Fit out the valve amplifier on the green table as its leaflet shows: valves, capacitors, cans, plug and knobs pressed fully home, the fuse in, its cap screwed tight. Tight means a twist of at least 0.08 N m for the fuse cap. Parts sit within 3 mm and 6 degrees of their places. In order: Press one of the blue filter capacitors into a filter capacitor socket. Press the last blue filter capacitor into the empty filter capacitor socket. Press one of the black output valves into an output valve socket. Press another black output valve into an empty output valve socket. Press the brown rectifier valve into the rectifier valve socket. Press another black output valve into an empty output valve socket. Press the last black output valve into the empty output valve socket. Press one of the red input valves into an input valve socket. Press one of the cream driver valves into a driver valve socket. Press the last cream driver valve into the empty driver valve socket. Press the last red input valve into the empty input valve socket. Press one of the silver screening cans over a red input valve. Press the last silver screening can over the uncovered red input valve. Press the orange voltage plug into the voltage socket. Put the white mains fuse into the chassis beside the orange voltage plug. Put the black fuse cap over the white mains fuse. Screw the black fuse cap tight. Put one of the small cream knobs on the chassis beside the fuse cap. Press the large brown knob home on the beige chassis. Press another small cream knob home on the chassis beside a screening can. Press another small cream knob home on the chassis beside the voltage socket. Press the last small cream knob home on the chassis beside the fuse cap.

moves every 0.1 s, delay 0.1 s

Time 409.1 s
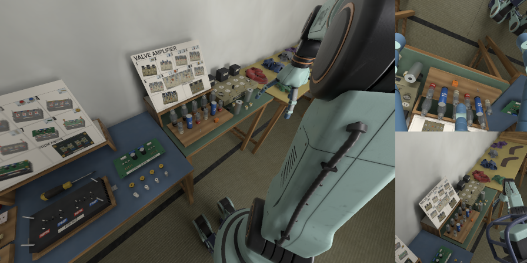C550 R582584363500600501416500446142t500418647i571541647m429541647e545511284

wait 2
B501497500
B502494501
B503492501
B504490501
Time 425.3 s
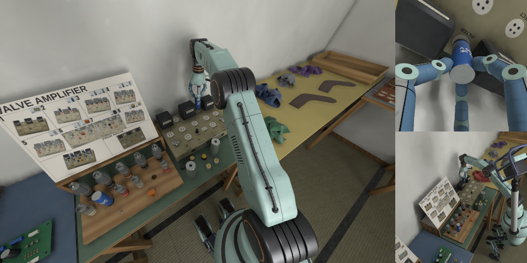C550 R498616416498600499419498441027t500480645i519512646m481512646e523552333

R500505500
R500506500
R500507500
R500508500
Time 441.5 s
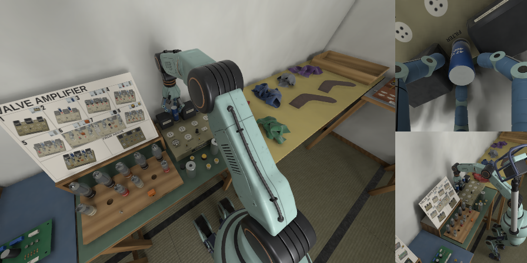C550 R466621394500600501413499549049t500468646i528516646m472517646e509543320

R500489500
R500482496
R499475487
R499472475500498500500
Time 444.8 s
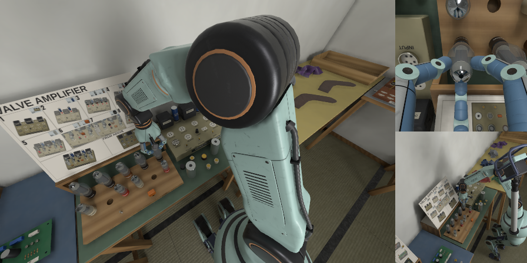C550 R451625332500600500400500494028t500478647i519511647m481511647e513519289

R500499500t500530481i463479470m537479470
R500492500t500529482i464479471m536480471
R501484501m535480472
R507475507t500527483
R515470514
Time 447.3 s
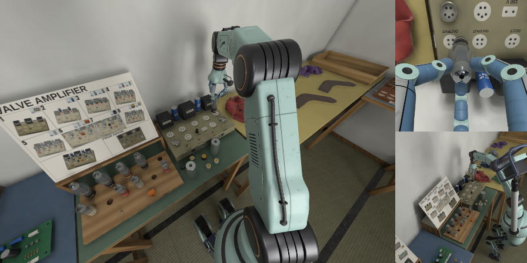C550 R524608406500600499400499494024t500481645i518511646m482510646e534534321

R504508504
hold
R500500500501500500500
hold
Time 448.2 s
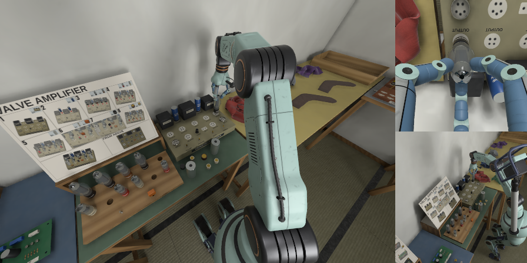C550 R527612410500600500400500494025t500481645i518511646m483510646e535536324

R500506501
R500506500
R500505500
R500506500
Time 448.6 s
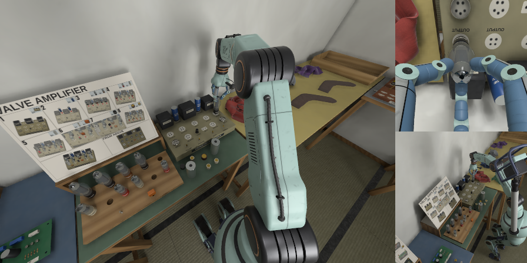C550 R527614410499600500400499494025t500481645i518511646m482510646e535537325

R500508500
R500509500
R500509500
R500511500
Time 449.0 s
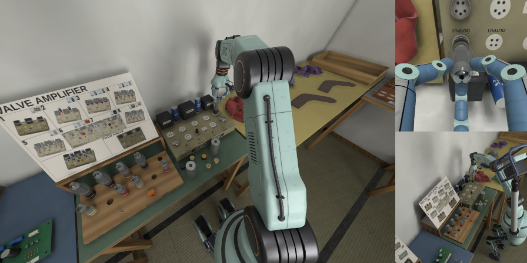C549 R527615410499600500400499494025t500481645i518511646m482510646e535537325

R500512501
R500514501
R499513500
R499515500
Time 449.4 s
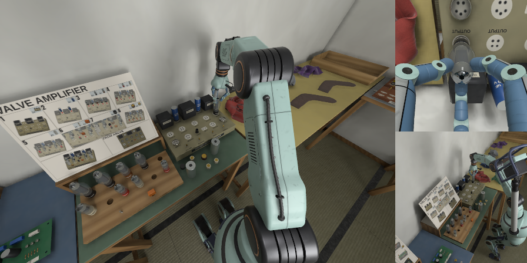C549 R527617410499600501400499494025t500481645i518511646m482510645e535538325

R500501501
hold
hold
hold
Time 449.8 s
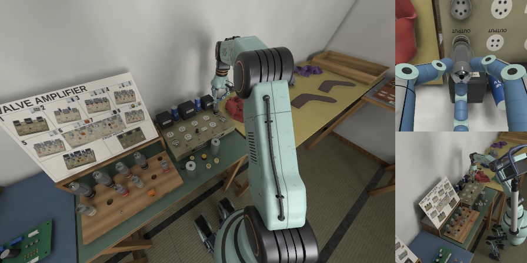C550 R527616410499600500400499494024t500480645i518511646m482510645e535538325

hold
hold
R499500500
R499499500
hold
R500499500
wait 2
Rt500515493i480488489m520489489
Rt500499500i499500500m501500500
Rt500498500i502501500m498501500
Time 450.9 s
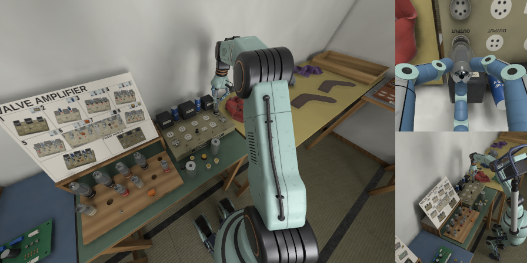C550 R527616410499600500400499494025t500480645i518511646m482510646e535538325

Rt500496500i503502500m497502500
Rt500491500i508505499m492505499
Rt500489501i509505500m491506500
Rt500493501i507504500m493504500
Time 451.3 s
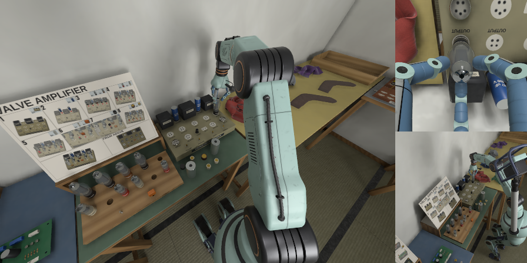C550 R527616410499600500400499494038t500473646i523514646m477513646e535537325

Rt500497501
R500499500
R500497500
R500493500
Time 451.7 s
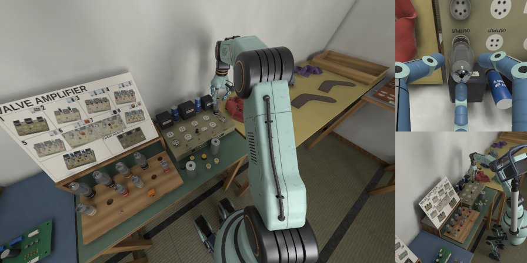C550 R527616410499600500400499494049t500468647i528517646m472516646e535537325

R500487500
R498479498
R493472494
R484471485
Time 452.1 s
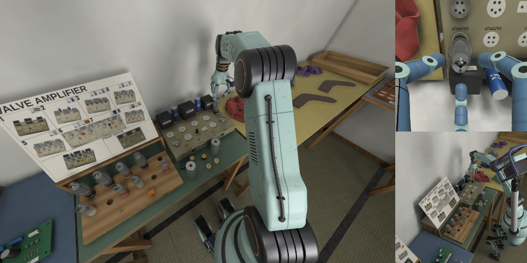C550 R527609409499600500400499494049t500468647i529517646m472516646e535536324

R473474474
R466481467
R462487464
R461491464
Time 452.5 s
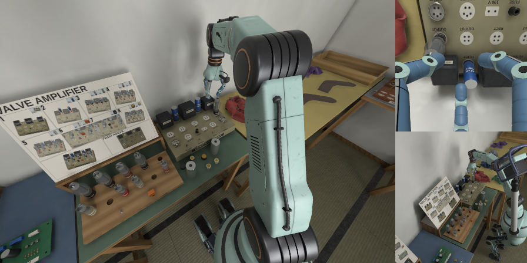C550 R515599398499600501400499494049t500468647i529517646m472516646e532528314

R461494463
R461496463
R462497463
R461499463
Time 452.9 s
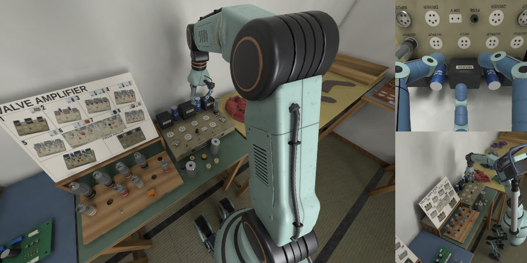C550 R498596381499600501400499494049t500468647i529517646m472516646e528521302

R461500463500499500500
R461501463
R461502462
R461504462499500500500
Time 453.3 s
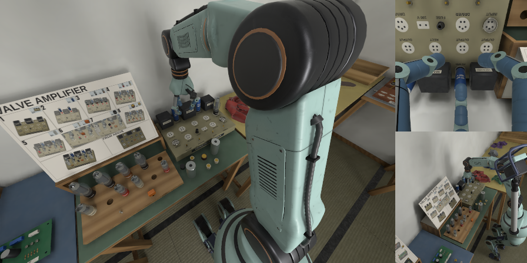C550 R481597365499600501400500493049t500468647i529517646m472516646e526517292

R460505463
R461506464
R461507463
R461509463
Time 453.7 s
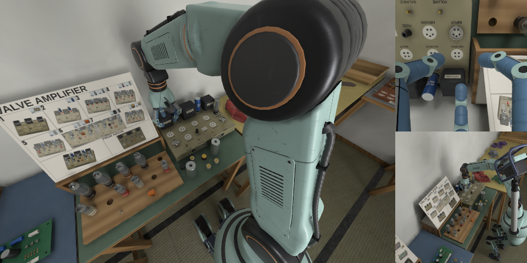C550 R464599348500600500400500494049t500468647i529517646m472516646e523515287

R462510465
R462513465
R462516464
R465519467500500500500
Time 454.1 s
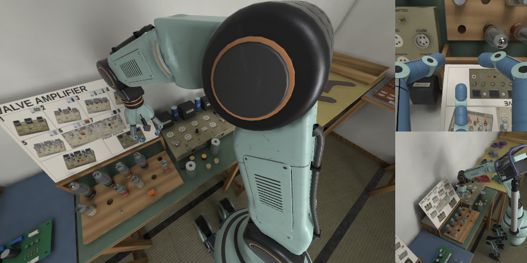C550 R447604332500600500400500494049t500468647i529517646m472516646e518516285

R470522472
R478523479
R487521488
R495514495
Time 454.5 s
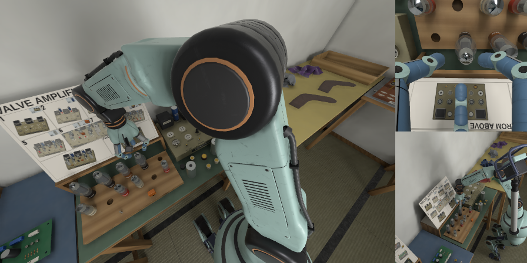C550 R436613321500600501400500494049t500468647i529517646m472516646e510519285

R499506499
hold
R500500500
hold
R500505500t500505500i497498501m503498501
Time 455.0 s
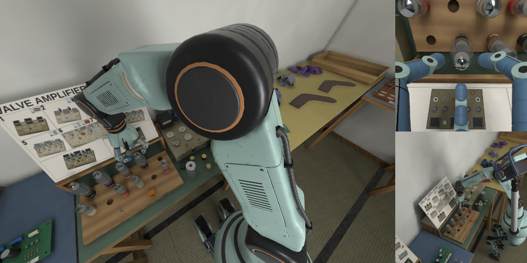C550 R435616320500600500400500494049t500468647i529517646m472516646e508520285

R499516501
R498522502t500505500i496498500m504498500
R499519501t500505500i495497500m505497500
R500511500t500505500i495497500m505497500
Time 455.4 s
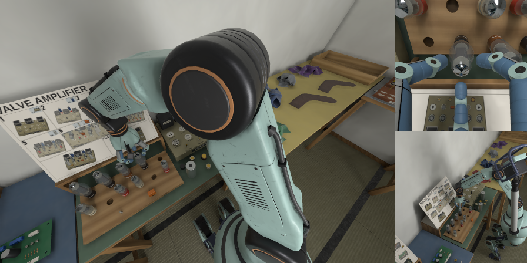C550 R435622320500600500400500494042t500472647i526515647m474515647e506522286

R500505500t500505500
Rt500505500i495497500m505497500
Rt500505500i495497500m505497500
Rt500500499i495497500m501500500
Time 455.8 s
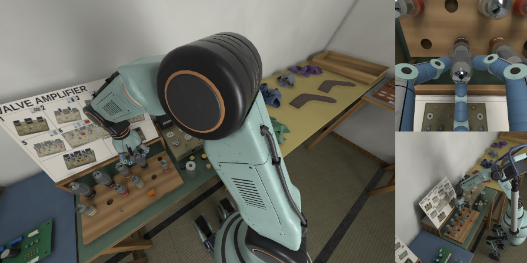C550 R435625320500600500400500494031t500478647i521512647m479512647e505523287

Rt500506497i492495496m508495496
Rt500518491i478487487m522487487
Rt500524488i472484481m529483481
R500495500i473485482
